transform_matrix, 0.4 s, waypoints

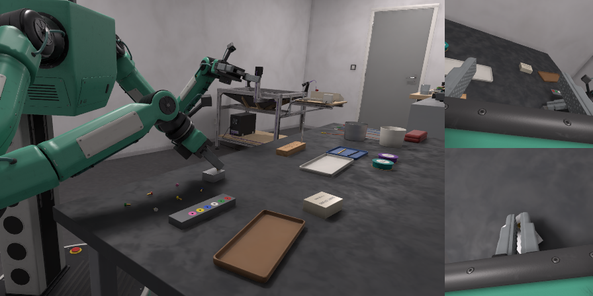R 533 -224 840, 64 34 -69, 46 -89 -1, 6. L 598 92 1056, 58 -81 -7, -77 -58 26, 110. Camera 564 -990 1081, -3 97 -25, 100 4 4
right matrix: 0.614 0.464 0.638 0.533 0.318 -0.886 0.339 -0.224 0.722 -0.005 -0.691 0.840; gripper: 0.006
left matrix: 0.255 -0.775 0.579 0.598 0.096 -0.575 -0.812 0.092 0.962 0.263 -0.072 1.056; gripper: 0.110

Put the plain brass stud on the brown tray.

right matrix: 0.614 0.464 0.638 0.533 0.318 -0.886 0.338 -0.224 0.722 -0.005 -0.692 0.859; gripper: 0.005
left matrix: 0.254 -0.775 0.579 0.598 0.097 -0.575 -0.812 0.092 0.962 0.262 -0.071 1.056
